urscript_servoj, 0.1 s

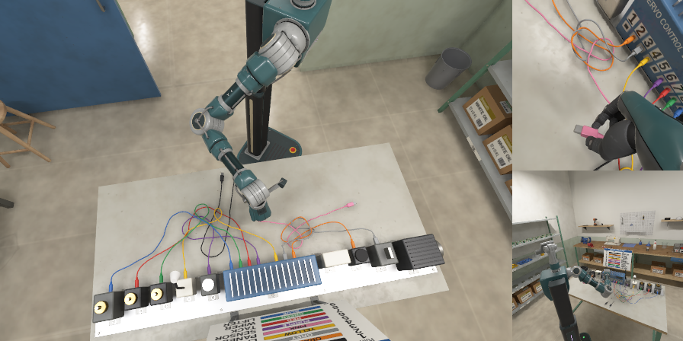R joints -39 40 48 103 56 -90 9, 197 -513 98, -44 32 -84, 73 -43 -54, 5, tips 16 32 125, 17 59 125, 7 45 63, -10 43 56, -22 42 51. Torso joints 806. Base. Camera 330 -775 1142, -19 34 -92, 86 51 1
servoj([-0.6888, 0.7052, 0.8322, 1.8060, 0.9724, -1.5704, 0.1525])
rq_move(243)
set_thumb([0.016, 0.032, 0.125])
set_index([0.017, 0.059, 0.125])
set_middle([0.007, 0.045, 0.063])
set_ring([-0.010, 0.043, 0.056])
set_little([-0.022, 0.042, 0.051])
set_torso([0.806])
set_base([0.000, 0.000, 0.0000])

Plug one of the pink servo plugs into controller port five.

servoj([-0.6318, 0.7089, 0.8410, 1.7541, 0.9326, -1.6034, 0.3325])
rq_move(255)
set_thumb([0.017, 0.042, 0.123])
set_index([0.018, 0.049, 0.122])
set_middle([0.007, 0.045, 0.062])
set_ring([-0.011, 0.043, 0.056])
set_little([-0.021, 0.042, 0.051])
set_base([0.000, 0.000, -0.0001])
